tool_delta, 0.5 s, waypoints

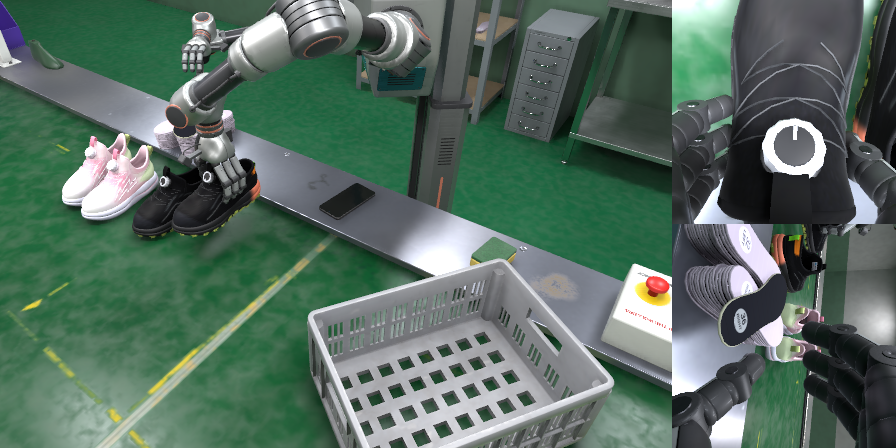R -450 691 1582, 0 31 -95, 0 -95 -31, 28, tips 0 -23 145, 23 22 147, 0 22 147, -23 22 147. L -277 722 1011, 0 100 0, -78 0 62, 72, tips 0 48 145, 23 -43 147, 0 -42 147, -23 -40 146. Camera 833, 0 64 77, 100 0 0

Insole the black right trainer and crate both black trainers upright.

R500500500500500500501t500500500i500500500m500500500r500500500 L506407419501500509485t500469495i500517498m500517498r500517497
